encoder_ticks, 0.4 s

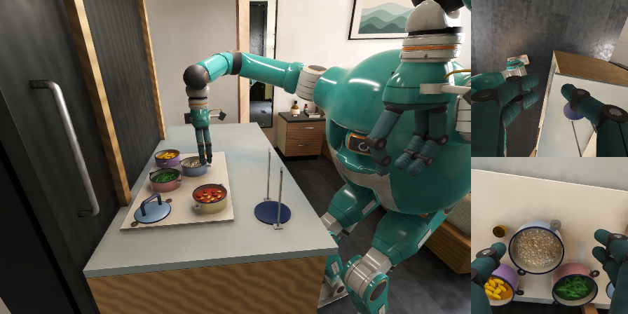R joints 124 88 -86 111 101 -83 -31, 504 -284 782, 0 0 -100, 15 99 0, 107, tips 0 -62 146, 12 61 147, -12 61 147. L joints 128 91 -54 136 -55 102 69, 337 218 916, 0 1 -100, 98 -20 0, 27, tips 0 23 146, 12 -21 147, -12 -21 147. Torso joints 274. Base. Camera 694 406 1077, -37 -83 -41, -91 42 -2
3454,3044,1068,3309,3196,1102,1691,107,0,-62,146,12,61,147,-12,61,147,3501,3080,1437,3598,1422,3209,2839,27,0,23,146,12,-21,147,-12,-21,147,274,0,0,2048

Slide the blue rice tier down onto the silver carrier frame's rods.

3429,3038,1053,3244,3178,1126,1622,107,0,-62,146,12,62,147,-12,62,147,3501,3080,1437,3597,1423,3210,2839,28,0,23,145,12,-21,147,-12,-21,147,273,0,0,2048
